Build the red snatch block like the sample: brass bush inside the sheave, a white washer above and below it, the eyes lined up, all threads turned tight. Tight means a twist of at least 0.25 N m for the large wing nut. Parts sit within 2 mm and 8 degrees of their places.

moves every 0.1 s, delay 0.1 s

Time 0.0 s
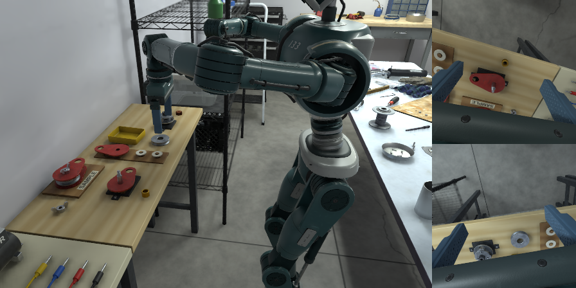C530 R501606546501600500489500401110e537560611 L463601462499600500489500401110e502542398

hold
B503502499
B511507498
B521514496
B532521494
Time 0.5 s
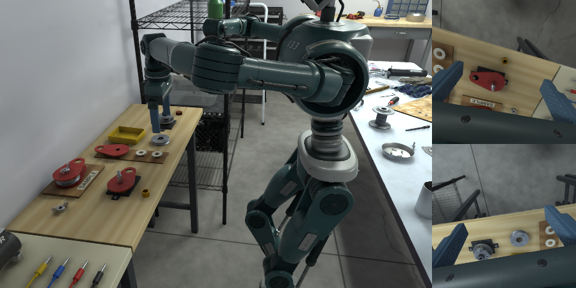C530 R497606544501600500489500401110e533560609 L459601461499600500489500401110e497542396

B541527492
B548531490
B552533489
B553534489
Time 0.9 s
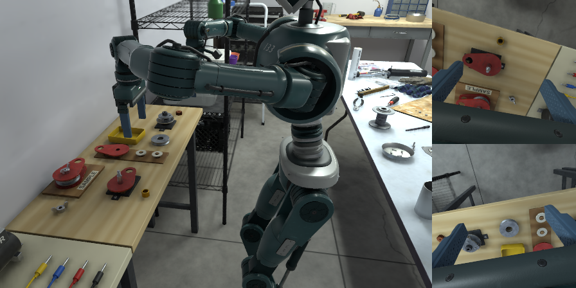C530 R478606537501600500486500401110e516560601 L437601454499600500486500401110e474542389

B553534489
B549532490
B543528491
B535523493
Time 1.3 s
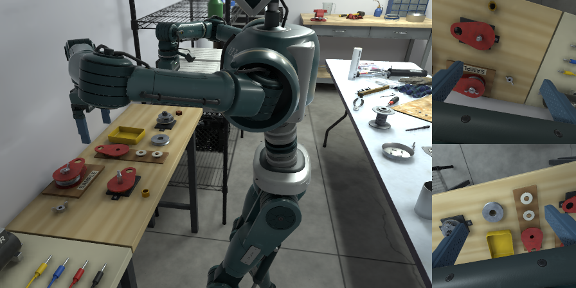C530 R459606529501600500483500401110e501559593 L416601448500600500484500401110e455542383

B526517495
B515510497
hold
hold
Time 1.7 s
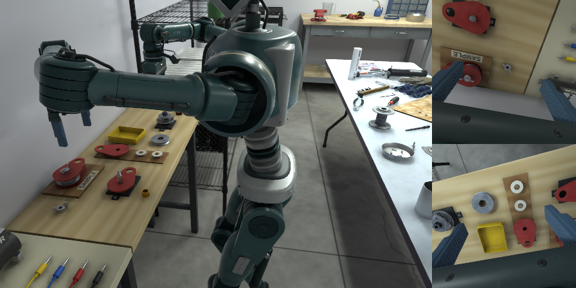C530 R449606526501600500482500402110e491559588 L405601445500600500482500402110e440542379

hold
hold
hold
hold
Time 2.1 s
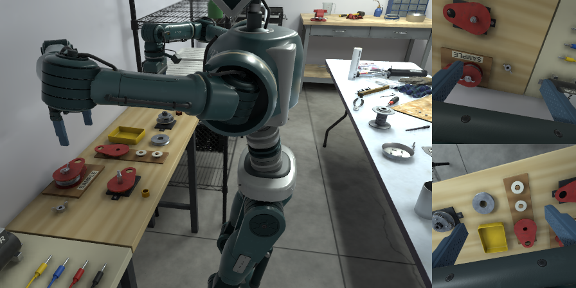C530 R450606526501600500482500402110e491559588 L406601446499600500482500402110e440542379

hold
R498513496500501501460 L495500493500494500460
R496527492500502501460 L488500486500488499460
R493544487500504500460 L482501477500481499460
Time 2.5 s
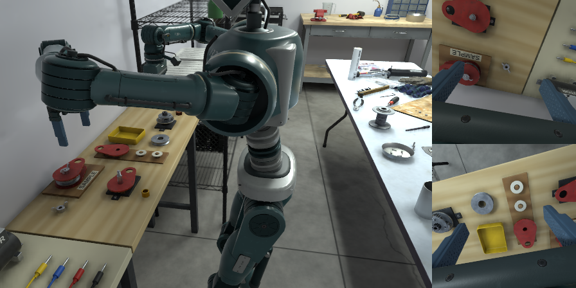C530 R450611525500600500481500402098e490562588 L404601443500600500490500400098e441543378

R491554484500505500460 L478501472500477500460
R492561483500505500467 L476500469500474500460
R493562485500505501500 L475500469500473500460
R495559490 L476500470499474500500
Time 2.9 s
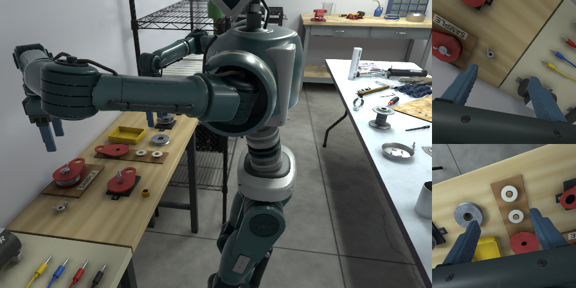C530 R447632519501600500475500403066e485570584 L395601432500600501521500402067e442544374

R497555495500502501500 L476500470499474500500
R499544498e498517493 L476500470500474500500
R500531499 L477500472500476501500
R499515500 L482500478499481501500
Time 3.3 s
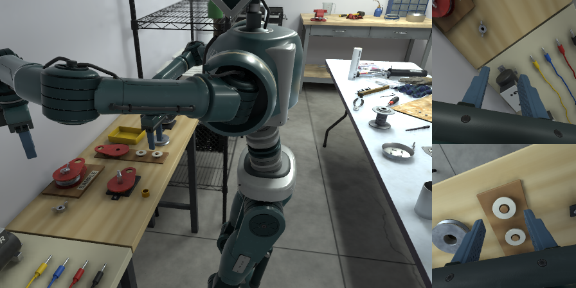C530 R446653517500600500472500404056e483580580 L385601420500600501556500417040e443545372

L488500485499487500500
R500500500 L494500493500494500500
hold
hold
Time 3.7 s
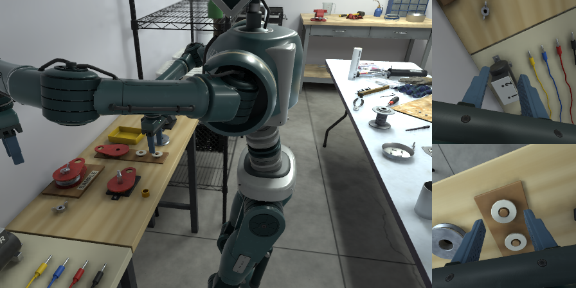C530 R446655517500600500472500404056e483582579 L381601414500600500568500427040e443545372

hold
hold
R500507500
R500514500
R501516500
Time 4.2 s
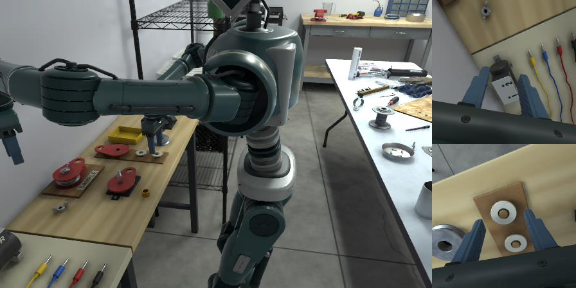C530 R446657516500600500472500404056e483582579 L381601415500600500568500427040e443545372

R500514500
R501509500
hold
hold
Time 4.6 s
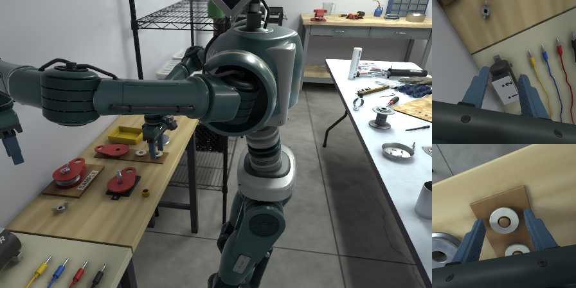C530 R446662516500600500472500404056e483585578 L381601415500600500568500427040e443545372

R499500500500500499460
R499500500500500499460
R500499500500500500460
R500499500500500501460
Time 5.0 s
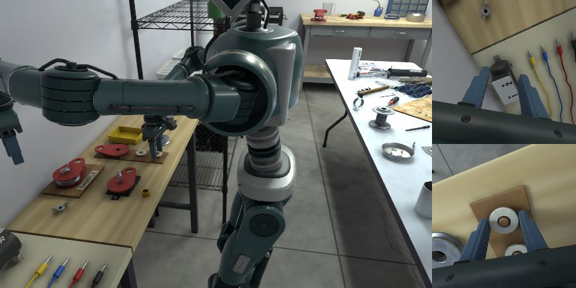C530 R446662516501600500472500404040e482585578 L381601415500600500568500427040e443545372

R500500500500500500490
R500500500500500500490
R500500500500500500490
hold
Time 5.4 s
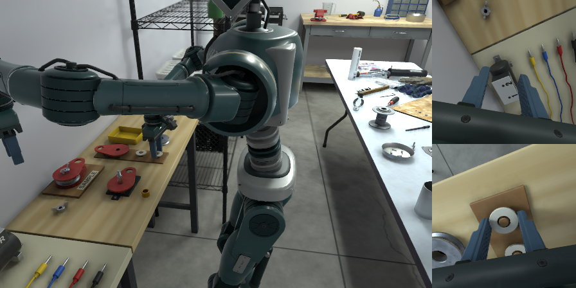C530 R446662516500600500472500404039e483585578 L381601415500600500568500427040e443545372

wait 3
R500489500
R500476500
R500461500
R499453497500501500500
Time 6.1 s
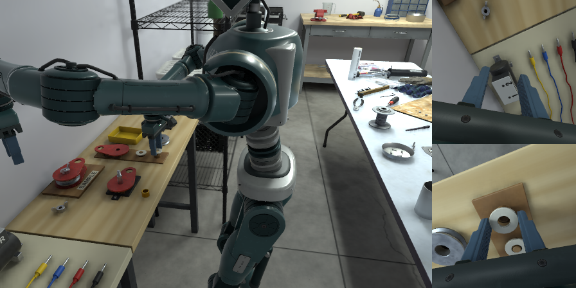C530 R446657517500600500472500404039e483583579 L381601415500600500568500427040e443545372

R493456484500505499500
R486465468500509499500
R480481455500513500500
R477493449500515500500
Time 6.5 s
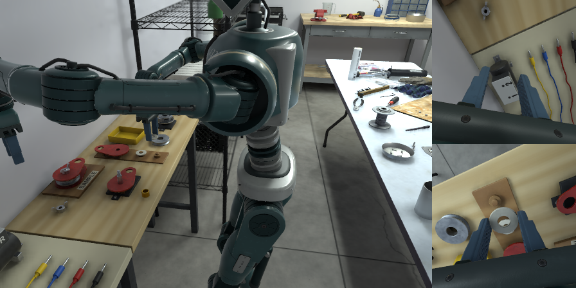C530 R443639510500600500466500406039e477576576 L381601415500600500568500427040e443545372

R476499446500516500500
R476500446500516500500
R476501447500517501500
R476502449499516501500
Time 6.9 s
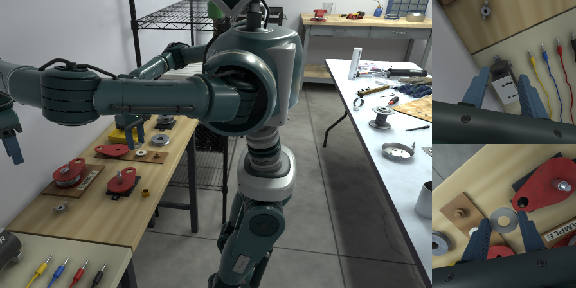C530 R433638488501600501446501416039e463578556 L381601415500600500568500427040e443545372

R480506456499513501500
R484511466499510501500
R490516479500507501500 L500500500
R495517490
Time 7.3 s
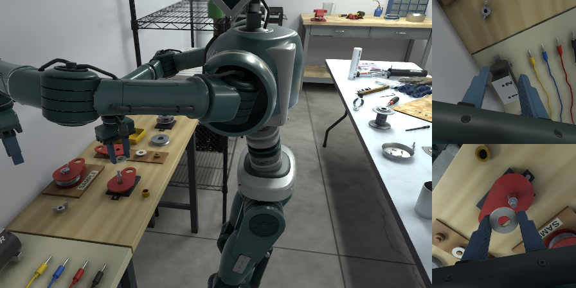C530 R424641469501600500429501429039e456581535 L381601415500600500568500427040e443545372

R498512497
hold
hold
hold
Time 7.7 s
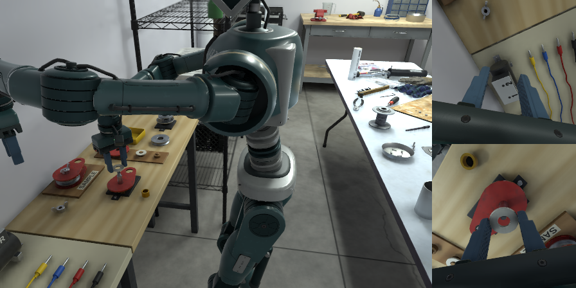C530 R423645467500600500428500430039e456582534 L381601415500600500568500427040e443545372

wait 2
R499508500
R499516500
R500518500
R500513500
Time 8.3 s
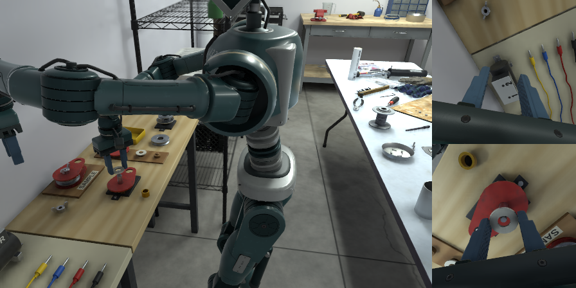C530 R423649467500600500428501431039e457585533 L381601415500600500568500427040e443545372

R500511500
R500511500
R500512500
R500514500
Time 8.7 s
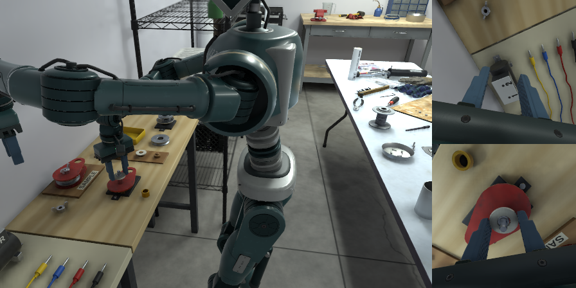C530 R423654467500600500428500430039e458587532 L381601415500600500568500427040e443545372

R500514500
R500513500
R500508500
hold
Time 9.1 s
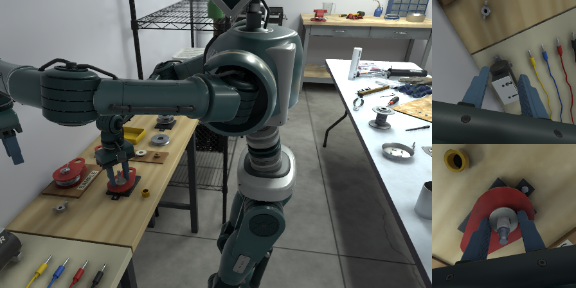C530 R423659467500600500428500430039e458589531 L381601415500600500568500427040e443545372

hold
hold
R500502500500501500513
hold
hold
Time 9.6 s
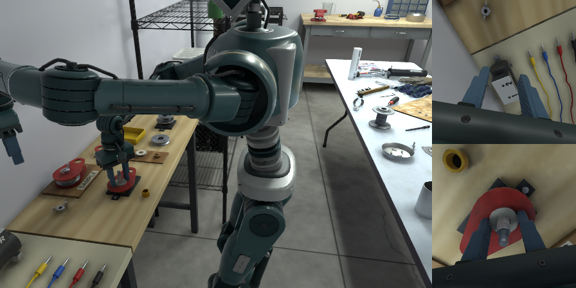C530 R423659467500600500428501431042e458589531 L381601415500600500568500427040e443545372

hold
hold
hold
hold
hold
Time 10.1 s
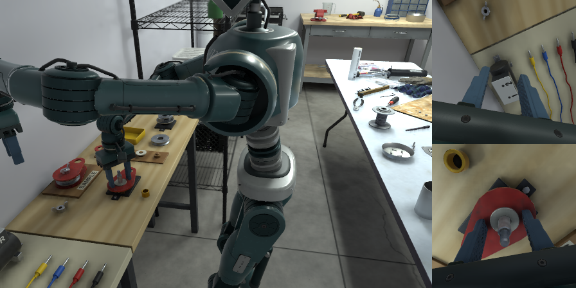C530 R423659467500600500428500431052e458589531 L381601415500600500568500427040e443545372

R499491500
R500479500
R500462499
R505454498500500500489
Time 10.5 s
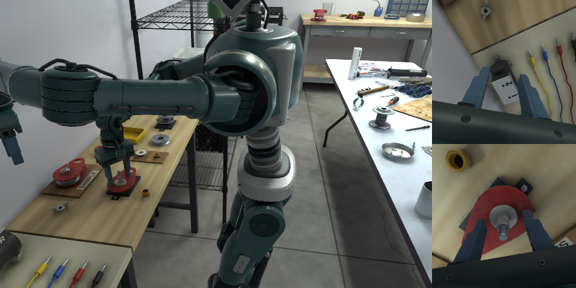C530 R423655467500600500428500431052e458587532 L381601414500600500568500427040e443545372

R520458493
R537472487
R547493483
R546510483
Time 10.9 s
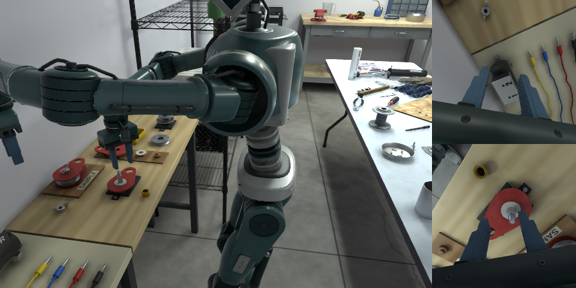C530 R431639464500600500428500431041e456580535 L381601415500600500568500427040e443545372

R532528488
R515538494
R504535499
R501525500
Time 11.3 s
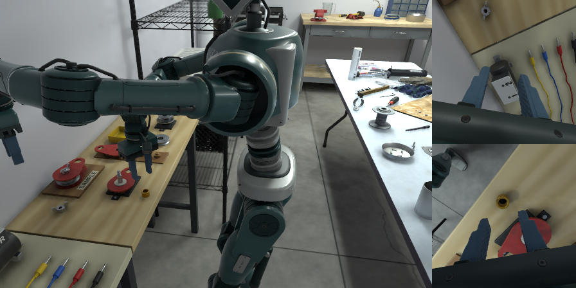C530 R444651459500600501428501431041e458588532 L381601415500600500568500427040e443545372

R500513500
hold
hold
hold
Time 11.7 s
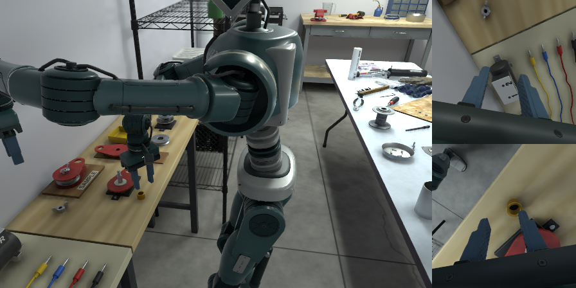C530 R445655459500600500428501431041e459589532 L381601415500600500568500427040e443545372

hold
R494501494499503500500
R487502487499506500500
R480504480500509500500
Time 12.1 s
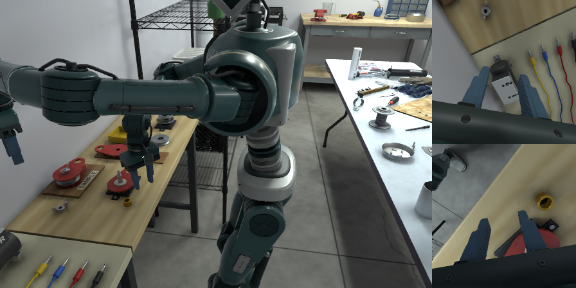C530 R444655459500600500427500432041e459589531 L381601415500600500568500427040e443545372

R478506478500511500500
R482511482500509501500
R488515489500506501500
R495517496
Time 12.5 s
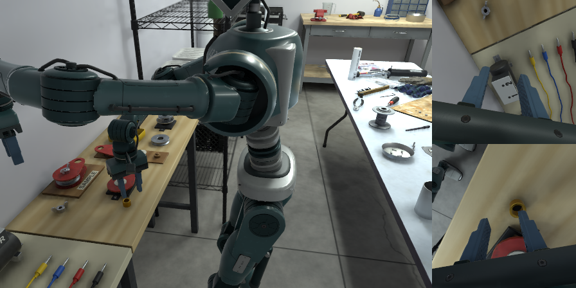C530 R435658450500600500418500443041e458591521 L381601414500600500568500427040e443545372

R498516499
R500512500
hold
hold
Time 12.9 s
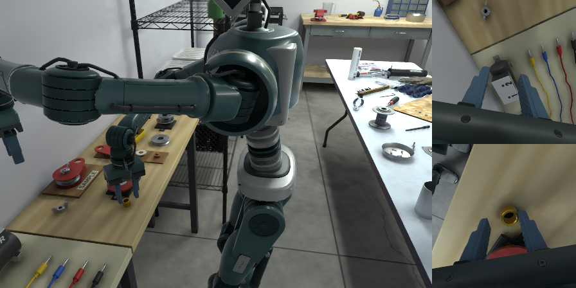C530 R434664449499600500417499445041e459593518 L381601415500600500568500427040e443545372

R501499501
hold
hold
R497500499
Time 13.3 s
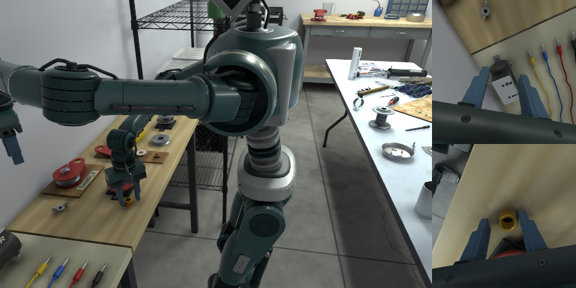C530 R434664449500600500417500444041e459593518 L381601415500600500568500427040e443545372

R496500497
hold
hold
hold
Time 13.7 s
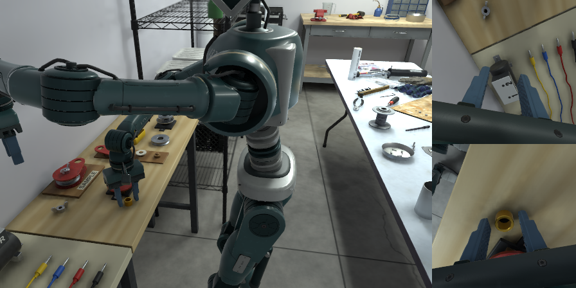C530 R433664449500600500417500444041e459593517 L381601415500600500568500427040e443545372

R500500500500500500460
hold
hold
hold
hold
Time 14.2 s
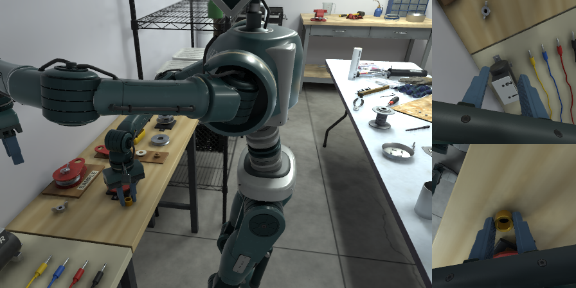C530 R433664449500600500417500444024e459593517 L381601415500600500568500427040e443545372

hold
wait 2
R500489500
R500477500
R499464500
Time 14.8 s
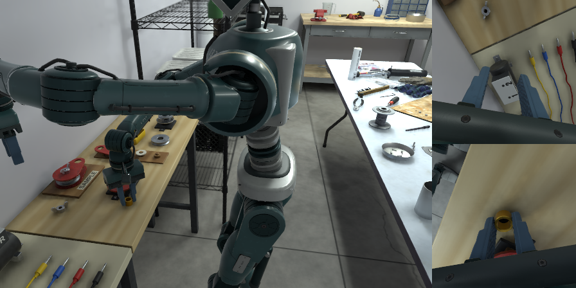C530 R433661448500600500417500444024e458591518 L381601415500600500568500427040e443545372

R500456501
R497450505e492479509
R493453513500502499500e494481514 Le500497501
R485468527500504499500
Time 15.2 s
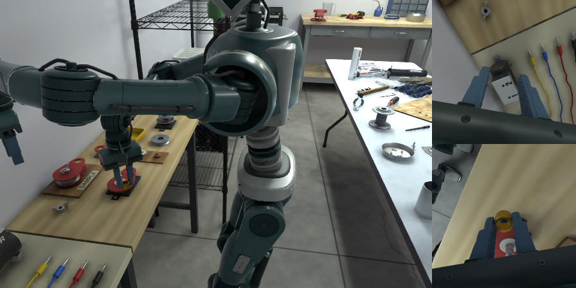C530 R433645449500600500417499444024e456584521 L381601414500600500568500427040e443545372

R479485538500505500500
R479502538500505500500
R483511529500504500500
R490516518
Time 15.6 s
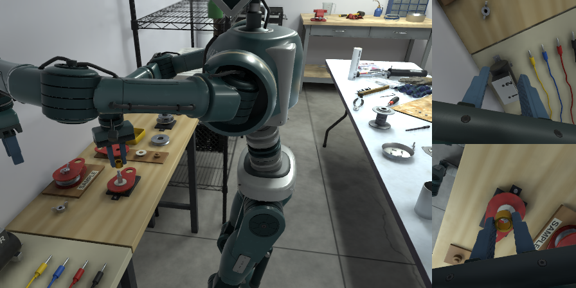C530 R425637463500600499413500450024e456580531 L381601415500600500568500427040e443545372

R495516508501501500500
R499511503
R500505500
hold
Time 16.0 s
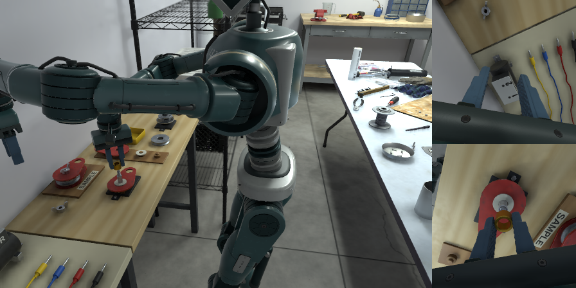C530 R423643467500600500412501452024e457583534 L381601415500600500568500427040e443545372

R500500500
R500501500
R500507500
R500514500
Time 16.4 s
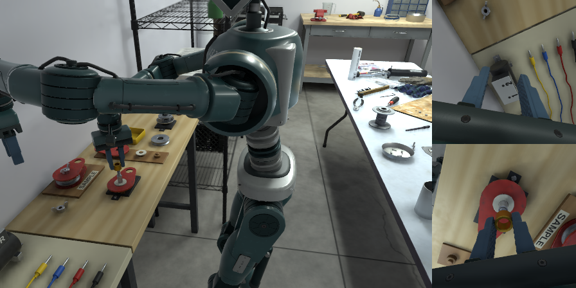C530 R423644467500600500412500452024e457583534 L381601415500600500568500427040e443545372

R500515500
R500511500
R501509500
R500509500
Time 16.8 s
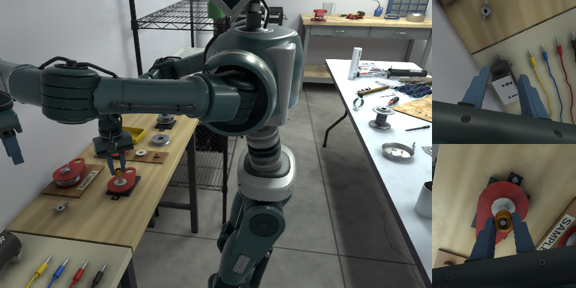C530 R423649467500600500412501452024e457585533 L381601415500600500568500427040e443545372

R500511500
R500513500
R500513500
R500511500
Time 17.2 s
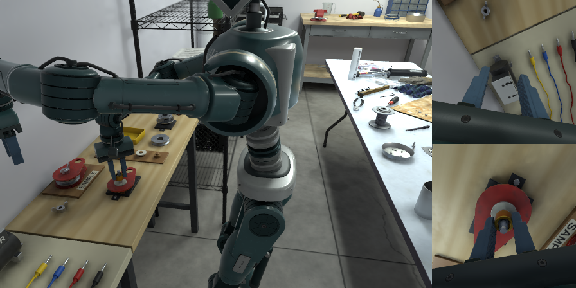C530 R423655467500600500412501452024e458588532 L381601415500600500568500427040e443545372

R500507500
hold
hold
R500501500500500500513
hold
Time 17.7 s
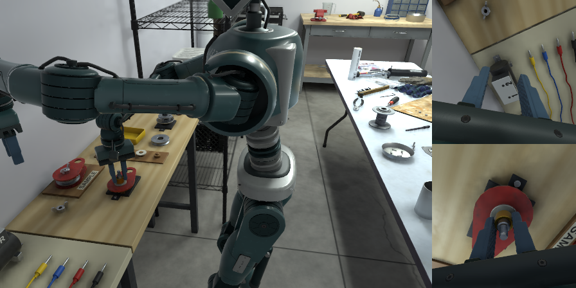C530 R423656467500600500412500452024e458589532 L381601415500600500568500427040e443545372

hold
hold
hold
hold
R500487500
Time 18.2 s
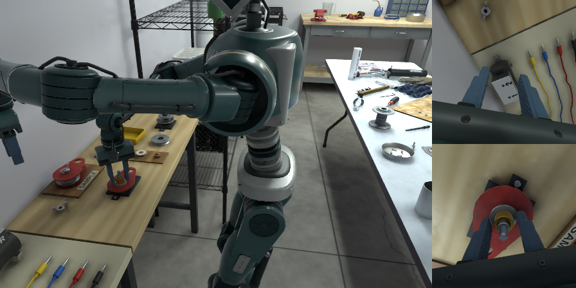C530 R423657467500600500412500452037e458589532 L381601415500600500568500427040e443545372

R500474501499500500540
R501460507499500500540
R504457517500500500540
R509466534500500500540
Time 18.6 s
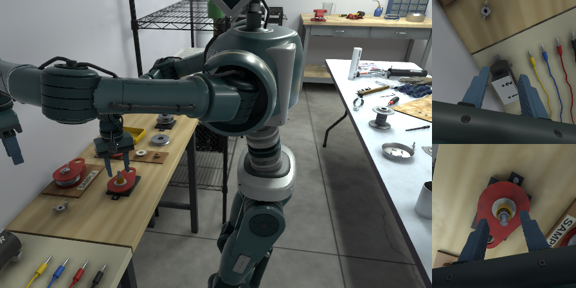C530 R423645469500600499412500452053e457582538 L381601414500600500568500427040e443545372

R513484550500500500534
R515495561e521499556
R515499561
R516501562
